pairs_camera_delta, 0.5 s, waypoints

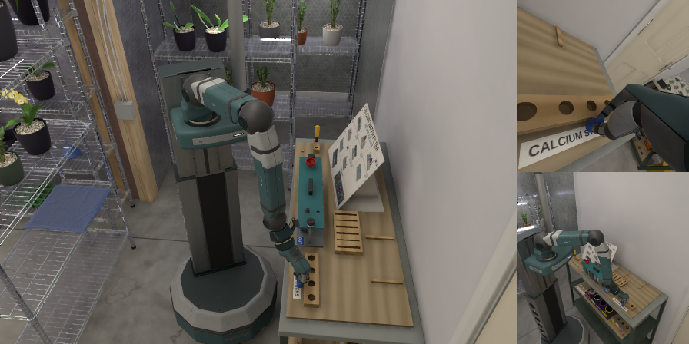R 141 365 1428, 4 78 62, 59 48 -65, 0, tips 15 37 125, 16 59 126, 7 43 71. Base. Camera 1236, -3 -77 -63

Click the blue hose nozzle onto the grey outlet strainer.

position x=-1 y=-18 z=-15 thumb thumb_x=+0 thumb_y=+7 thumb_z=-2 index index_x=+1 index_y=-7 index_z=-2 middle middle_x=+0 middle_y=+1 middle_z=-4 | base forward=+0 left=+0 turn_left=+0.0
